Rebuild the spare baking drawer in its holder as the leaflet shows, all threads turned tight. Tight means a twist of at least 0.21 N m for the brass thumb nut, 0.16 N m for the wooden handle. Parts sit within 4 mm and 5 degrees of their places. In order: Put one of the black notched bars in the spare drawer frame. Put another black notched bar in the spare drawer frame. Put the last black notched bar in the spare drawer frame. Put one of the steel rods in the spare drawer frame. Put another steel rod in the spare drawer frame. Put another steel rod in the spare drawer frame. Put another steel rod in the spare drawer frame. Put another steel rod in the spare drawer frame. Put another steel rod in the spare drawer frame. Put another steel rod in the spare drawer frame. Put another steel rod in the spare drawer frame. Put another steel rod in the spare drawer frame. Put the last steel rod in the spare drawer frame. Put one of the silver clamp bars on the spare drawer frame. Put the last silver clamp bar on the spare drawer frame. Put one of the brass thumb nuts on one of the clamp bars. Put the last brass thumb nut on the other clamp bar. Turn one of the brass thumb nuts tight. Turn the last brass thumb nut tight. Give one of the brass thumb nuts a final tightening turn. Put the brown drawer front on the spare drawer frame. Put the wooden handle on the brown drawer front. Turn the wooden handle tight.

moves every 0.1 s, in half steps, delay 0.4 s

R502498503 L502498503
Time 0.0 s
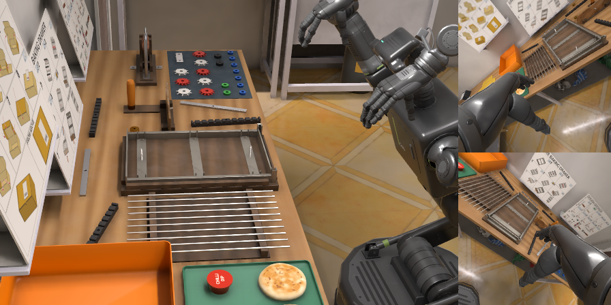C533 R576666651500600500402500481096t515488623i521606624m504606625r487607622l472604602e596663720 L604676568500600500598500519096t515512623i521394624m504394625r487393622l472396602e684670535

hold
Li501500500r500511501l500502501
R501498502 Li502500500m501500500r500542494l502524507
Lm502500500r502564467l506554496
Li502500500r503552448l507562468
Lr502525456l504539454
Ll502512462
Lr500500495
Lr500499495l501499494
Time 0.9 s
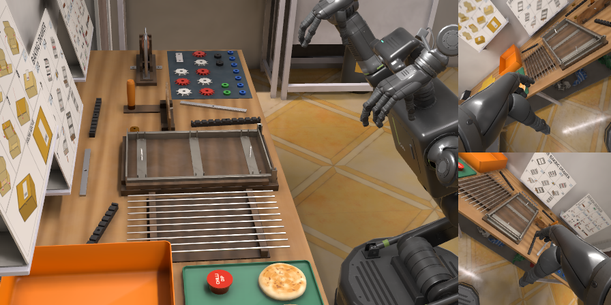C533 R576666651500600500402500481096t515488623i521606624m504606625r487607622l472604602e596663720 L604677568500600500598500519096t515512623i523395624m505394625r488436614l474422609e684670535

Lr500500498l500500498
Ri501500500r500489501l500498501 Lr500500498
Ri502500500m501500500r500458494l502476507 Lr500500498
Rm502500500r502436467l506446496 Lr500500498
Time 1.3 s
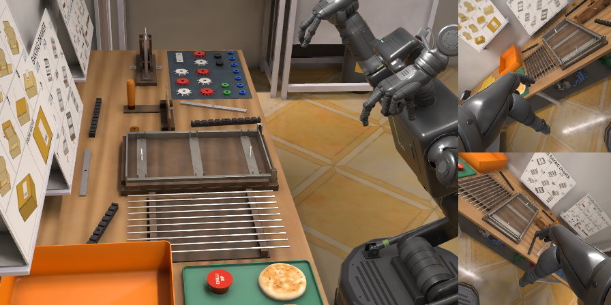C533 R576666651500600500402500481096t515488623i521606624m504606625r487607622l472604602e596663720 L604677568500600500598500519096t515512623i524395624m506394625r490461571l479461562e684670535

Rm502500500r503448447l507438468
Ri501500500r502475456l504461454
Rl502488462
Lr500499500
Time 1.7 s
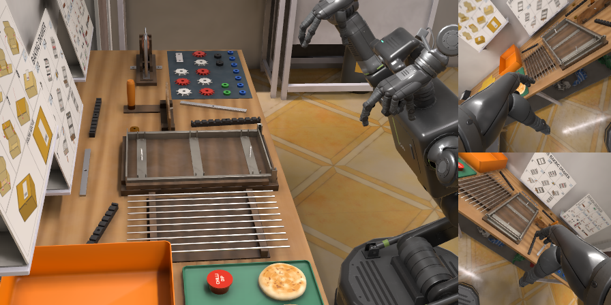C533 R576666651500600500402500481096t515488623i522605624m504606625r487591622l472598605e596663720 L604677568500600500598500519096t515512623i524395624m506394625r490460568l478461560e684670535

Ri500498501r500501495l501501494 Li500502501
R504496499496500498500t500506501i500491501m500494500l500500498 L501494502t500494501i500509501m500506500
R508494494488498494500t500511501i500486501m500488500 L501490502t500489501i500514501m500512500
R513492487479496489500t500511501i500488500m500488500 Lt500489501i500512500m500512500
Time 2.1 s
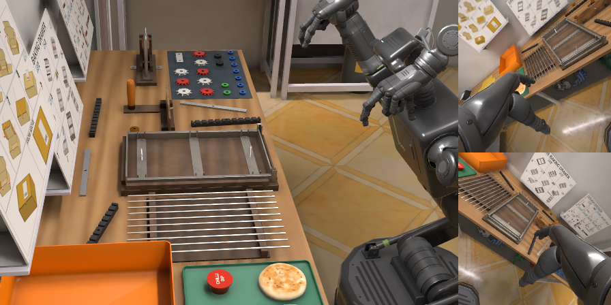C533 R576666651500600500402500481096t515488623i524605624m506606625r490539571l478538565e596663720 L604677568500600500598500519096t515512623i524395624m506394625r490460566l478461560e684670535

R518492484472494484500t500513500i500490499m500488500 Lt500487500i500510499m500512500
R520490480468494482500t500513500i500489500m500488500 Lt500487500i500511500m500512500
R520490477468494482500t500513500i500488500m500488500 Lt500487500i500512500m500512500
R520490477468494482500t500513500i500487500m500488500 Lt500487500i500513500m500512500
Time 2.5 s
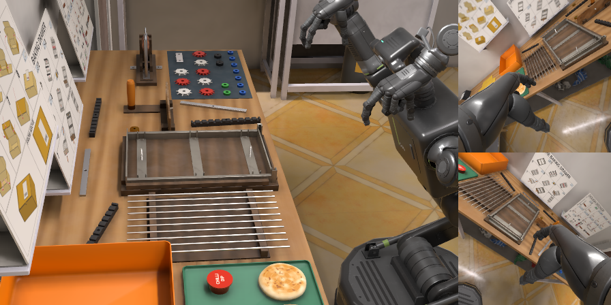C533 R577665650502600497402501481090t515493624i524596626m506601625r490540567l479539560e596663721 L604676568500600500598500519090t515507624i524404626m506400625r490460566l478461560e684669535

R520490477469494483500t500511500i500488500m500488500 Lt500489500i500512500m500512500
R518490481472496484500t500510500i500488500m500488500 Lt500490500i500512500m500512500
R517488486475496484500t500509500i500495500m500489500 Lt500491500i500505500m500511500
R517484489475496481500t500508500i500496500m500495500 Lt500492500i500504500m500505500
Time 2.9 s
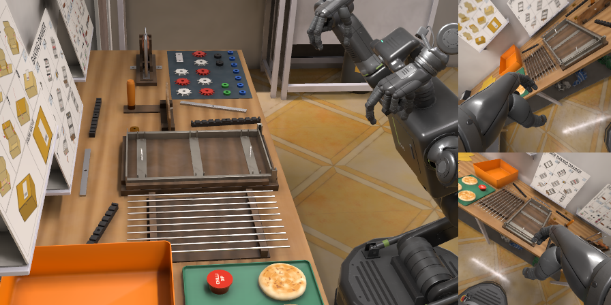C533 R581664645515596476403509475060t515509624i524582625m506585625r490540566l478539560e592666723 L604676568500600500598500519060t515491624i524418625m506415625r490460566l478461560e684669535

R519478492477498480500t500503500i500498500m500496500 Lt500497500i500502500m500504500
R519472495476498478500t500503500 Lt500497500
R522468496474498477500t500505499i500496499m500495499r500500499l501500499 Lt500495499i499504499m500505499r500500499l501500499
R522468496473498475500t500502500i500499500m500499500l501500500e494514515 Lt500498500i500501500m500501500l501500500
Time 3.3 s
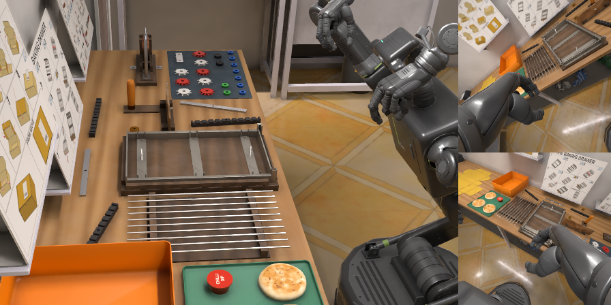C533 R585662640527587459406515470033t515522624i524568625m506571625r490540566l478539560e589670725 L604676568500600500598500519033t515478624i524432625m506430625r490460566l478461560e684669535

R522468496472498474500
R522470496473498475500i500502500 Li500498500
R521470494475498474500i500501500 Li500499500
R521474494478498479500
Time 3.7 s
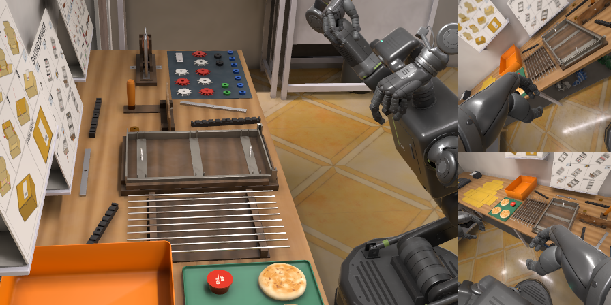C533 R589656638541573445410524465024t515527624i524566625m506566625r490540566l479539560e587673726 L604676568500600500598500519024t515473624i524434625m506434625r490460566l479461560e684669535

R515480496482500484500
R512488499490500490500
hold
hold
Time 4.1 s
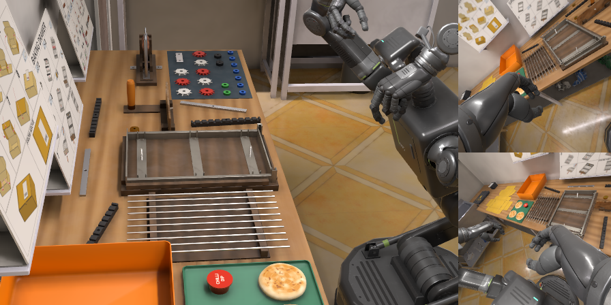C533 R594649636553553434415533458024t515527624i524566625m506566625r490540566l479539559e586676729 L604676568500600500598500519024t515473624i523434625m506434625r490460566l479461559e684669535

R501498502
hold
hold
L502496503
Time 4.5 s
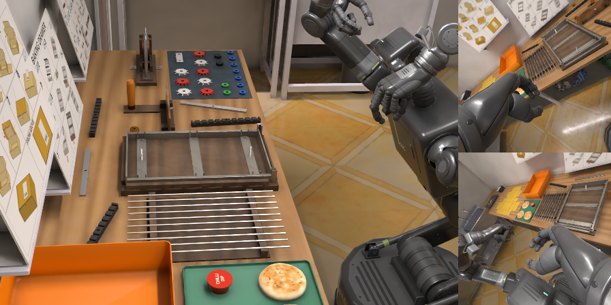C533 R596646635558543430418537455024t515527624i524566625m506566625r490540566l479539559e585678730 L604676568500600500598500519024t515473624i524434625m506434625r490460566l479461559e684669535

R504496502
L504496502
L504496502
R502498503
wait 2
